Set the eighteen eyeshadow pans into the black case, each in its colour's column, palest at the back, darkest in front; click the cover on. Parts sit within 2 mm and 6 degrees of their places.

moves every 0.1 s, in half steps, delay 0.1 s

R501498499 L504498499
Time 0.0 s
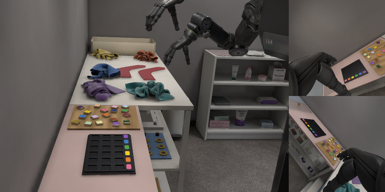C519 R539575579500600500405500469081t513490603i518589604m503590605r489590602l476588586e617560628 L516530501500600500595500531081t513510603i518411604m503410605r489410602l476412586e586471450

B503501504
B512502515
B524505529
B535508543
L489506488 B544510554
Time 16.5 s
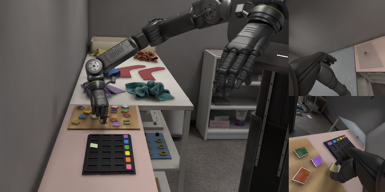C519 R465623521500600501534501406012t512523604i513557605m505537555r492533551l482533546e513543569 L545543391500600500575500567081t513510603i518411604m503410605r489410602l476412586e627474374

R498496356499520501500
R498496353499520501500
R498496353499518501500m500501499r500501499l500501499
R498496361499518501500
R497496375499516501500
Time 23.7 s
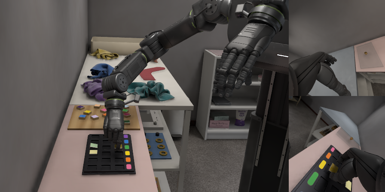C519 R484624473500600500510500401013t512522605i513556605m506537552r492535547l482535543e512556558 L545543391500600500575500567081t513510603i518411604m503410605r489410602l476412586e627474374

R503516500
R503508500
hold
hold
R501500501
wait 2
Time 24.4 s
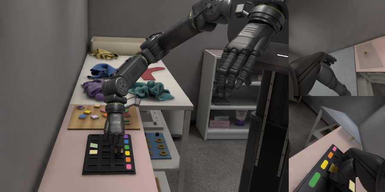C519 R485626473500600500510500401013t512522605i513556605m506537552r492535547l482535543e513557557 L545543391500600500575500567081t513510603i518411604m503410605r489410602l476412586e627474374

R501502499t501505499i501495499
R501506499t500501500i500499500
Rt500499500i500501500
R503500500t500498500i500502500
R503488500t500498500i500503500
R503476503t500498500i500503500e491482508
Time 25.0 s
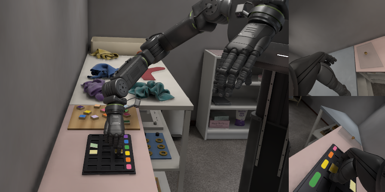C519 R485627473500600500510500401016t512519605i513558606m506537552r492535547l482535543e513557557 L545543391500600500575500567081t513510603i518411604m503410605r489410602l476412586e627474374

R499468514499508501500t500494500i500507500m500499504r500499502l500499503
R496466531499520501500t500495500m500499505r500499505
R493472555500530500500m500500505r500499504l501498505
R489480575500538500500m500500505l500500503
R489488591500544500500m500500505r500501503l500500502
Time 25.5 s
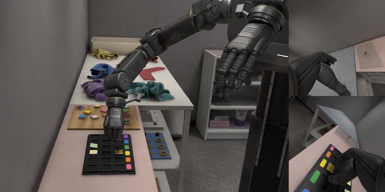C519 R483621479500600500499500400024t512514605i513565606m506537558r492534551l482533547e512548565 L545543391500600500575500566081t513510603i518411604m503410605r489410602l476412586e627474374

R487492601500548500500r500500503l500499502
R486494607500548500500r500500503l501499502
R487496604500548500500
R489498589500540500500r500500501
R492498569500532500500
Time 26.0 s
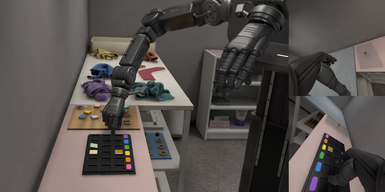C519 R480620498499600500468500405025t512514605i513565606m506537562r492534555l482533550e512532573 L545543391500600500575500567081t513510603i518411604m503410605r489410602l476412586e627474374

R497498554500524500500
R499498550500524500500
R497500565500530500500e553510541
R490498587500538500500e584526556
R485498605503546500500e606542560
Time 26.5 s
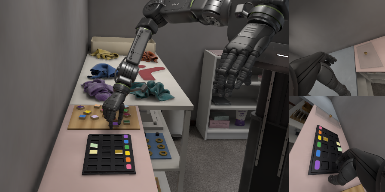C519 R478620512500600499447499415025t512514605i513565606m506537562r492534555l482533550e519525580 L545543391500600500575500567081t513510603i518411604m503410605r489410602l476412586e627474374

R485498611503548500500e612542555
R486500607500548500500e611552542
R488504597500546500500e608558529
R491508579500540500500e597568514
R494512559501534501500e582570501
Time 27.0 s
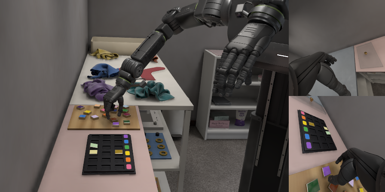C519 R475620532500600499424500435025t512514605i513565606m506537562r492534555l482533550e536533588 L545543391500600500575500567081t513510603i518411604m503410605r489410602l476412586e627474374

R500516535501524501500e560560494
R502518517e537548490
R503514506e520530492
Re506516495
R501502499500500500500
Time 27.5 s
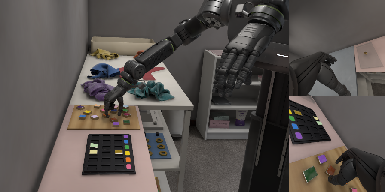C519 R473624540500600500415500448025t512514605i513565606m506537562r492534555l482533550e548544587 L545543391500600500575500567081t513510603i518411604m503410605r489410602l476412586e627474374

hold
hold
R503510500t500502500i500497500
R503522500500502500500t500506500i500494500
R503522500i500494500
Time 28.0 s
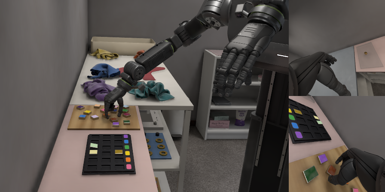C519 R474626539500600500415500448021t512516605i513562606m506537562r492534555l482533550e548545587 L545543391500600500575500567081t513510603i518411604m503410605r489410602l476412586e627474374

Rt500505500i500494500
Rt500505500i500493500
Rt500505500i500493500
Rt500501499i500497499
R501496501t501505499i501493498
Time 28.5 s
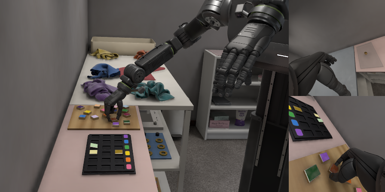C519 R474627539500600500414500449014t512520605i512556606m506537562r492534555l482533550e548546586 L545543391500600500575500567081t513510603i518411604m503410605r489410602l476412586e627474374

R501484501t501510497i502489496m500500497r500500498l500500498
R501472499500498500500i501491497e511498503
R505470485500490500500t501511498i501491498r500500498l501500498e511502501
R510476466500480500500m500500497r500500498l501500498e504510496
R511484438500470500500r500500498e488512492
